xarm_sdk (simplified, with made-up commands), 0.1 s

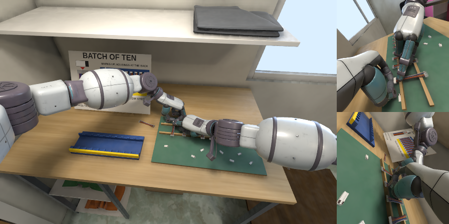R 679 -104 18, 45 -2 -89, 54 80 26, 0, tips 45 96 117, 39 136 150, 7 49 80. L 743 -35 8, -13 -8 -99, -11 99 -7, 0, tips 23 -50 132, 28 -65 135, 9 -55 79. Base. Head 0 46. Camera 199 0 632, 70 0 -71, 0 -100 0
right.set_servo_cartesian([679.0, -103.5, 17.6, 163.9, 21.6, 139.6])
right.set_gripper_position(0)
right.move_thumb(44.5, 95.9, 117.2)
right.move_index(39.5, 136.0, 149.7)
right.move_middle(7.4, 49.5, 80.0)
left.set_servo_cartesian([742.9, -35.0, 7.6, -176.1, -7.9, -174.5])
left.set_gripper_position(0)
left.move_thumb(22.8, -50.0, 132.3)
left.move_index(27.8, -64.8, 135.2)
left.move_middle(9.0, -55.4, 79.2)
base.move(0.0, 0.0, 0.0)
head.move(-0.1, 45.7)

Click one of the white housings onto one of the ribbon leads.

right.set_servo_cartesian([677.6, -107.3, -0.5, 169.3, 22.7, 140.4])
right.move_thumb(44.6, 95.7, 116.9)
right.move_index(42.0, 118.0, 154.9)
right.move_middle(7.4, 49.5, 79.9)
left.set_servo_cartesian([751.3, -35.8, 8.9, -176.1, -8.1, -174.8])
left.set_gripper_position(32)
left.move_thumb(24.3, -38.9, 133.2)
left.move_index(26.3, -77.5, 135.0)
left.move_middle(8.5, -55.2, 90.1)
base.move(0.1, 0.1, 0.0)
